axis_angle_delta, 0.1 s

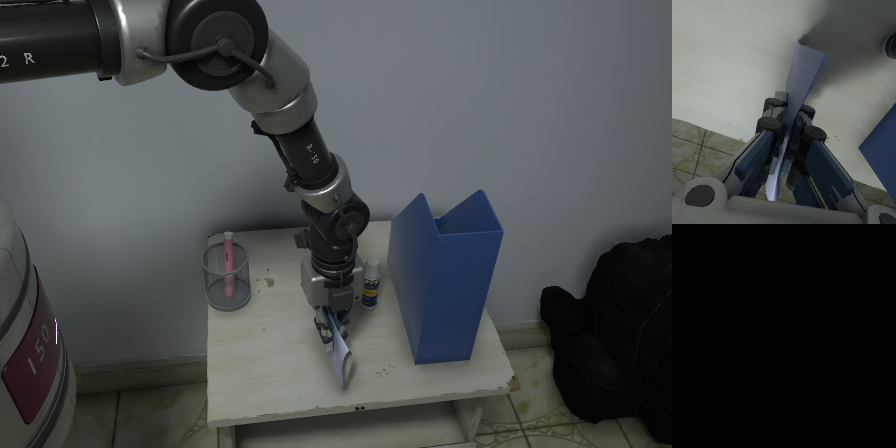R 502 193 68, 0 0 -100, 98 18 0, 2. Camera 389 -463 872, 13 75 -65, 99 -15 3

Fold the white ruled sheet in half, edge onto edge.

position: 0.0 0.0 0.0; rotation: -0.44 0.33 0.83 0.1; gripper: 0.0
